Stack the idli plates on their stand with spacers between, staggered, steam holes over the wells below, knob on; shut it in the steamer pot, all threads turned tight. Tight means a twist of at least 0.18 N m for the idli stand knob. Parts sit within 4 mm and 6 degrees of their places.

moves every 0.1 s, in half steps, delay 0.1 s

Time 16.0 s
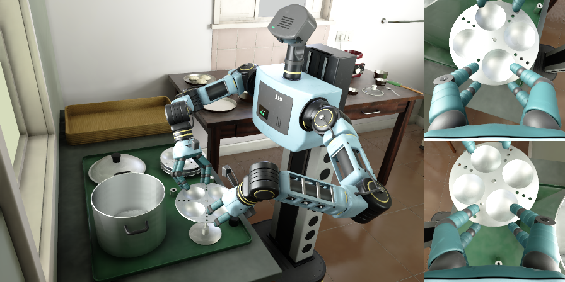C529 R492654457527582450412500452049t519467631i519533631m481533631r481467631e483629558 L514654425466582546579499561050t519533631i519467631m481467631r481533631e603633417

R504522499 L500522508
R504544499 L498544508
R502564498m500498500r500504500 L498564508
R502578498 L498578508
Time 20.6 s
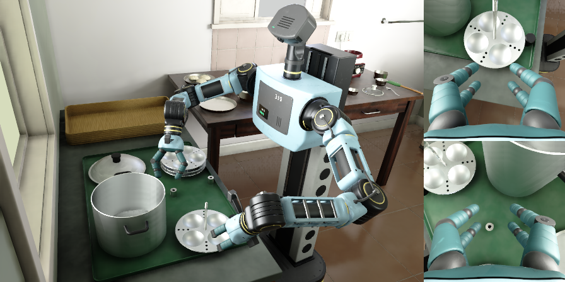C529 R467664483491582443401499514049t519467631i519533631m481533631r481467631e479637587 L517664412470582549586500552050t519533631i519467631m481467631r481533631e601635417

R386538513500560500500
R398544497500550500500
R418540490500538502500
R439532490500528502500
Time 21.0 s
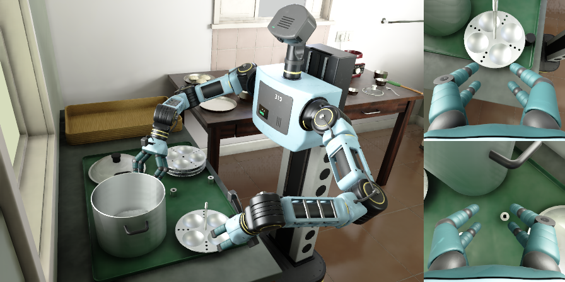C529 R449670485475582449411500545049t519467631i519533631m481533631r481467631e479637588 L517664412470582549586500552050t519533631i519467631m481467631r481533631e601635417

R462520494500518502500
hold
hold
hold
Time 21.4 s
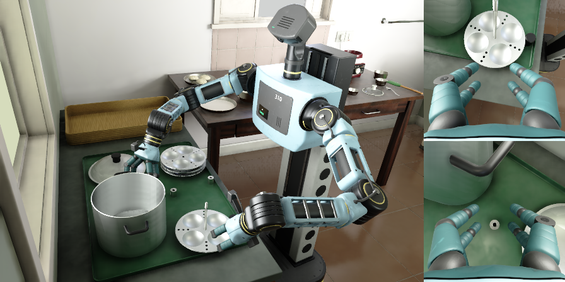C529 R443674484469582452415500553049t519467631i519533631m481533631r481467631e480638584 L517664412470582549586500552050t519533631i519467631m481467631r481533631e601635417

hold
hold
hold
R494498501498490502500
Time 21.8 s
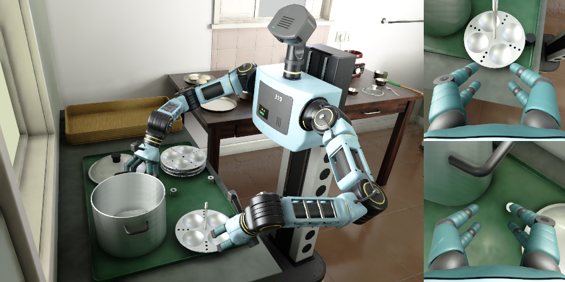C529 R443674483469582452416500554049t519467631i519533631m481533631r481467631e480638584 L517664412470582549586500552050t519533631i519467631m481467631r481533631e601635417

R482498498496478501500
R468500495493458503500
R457500492491444502500
R449500489489436502500
